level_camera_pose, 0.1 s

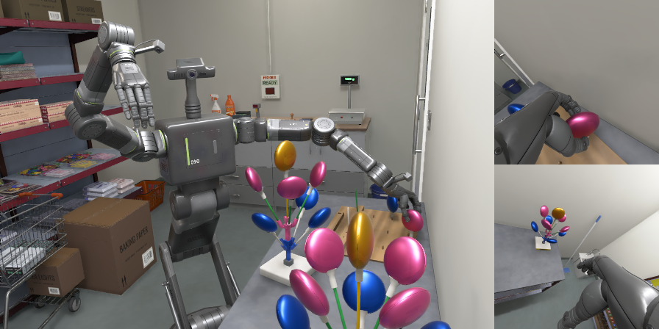R -263 138 936, 0 100 1, 48 1 -88, 96, tips 15 -12 123, 21 106 124, 4 106 125, -13 107 122, -28 104 102. L 607 646 1392, 20 94 -27, -80 0 -60, 48, tips 15 -15 124, 23 -78 125, 6 -79 125, -10 -40 66, -21 -39 60. Base. Camera 1547, -2 28 96, 100 6 0
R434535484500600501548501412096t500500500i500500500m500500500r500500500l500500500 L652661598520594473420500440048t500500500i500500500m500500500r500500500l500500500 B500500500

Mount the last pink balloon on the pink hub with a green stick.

L652661598520594473420500440020t501488500i498507500m498507500
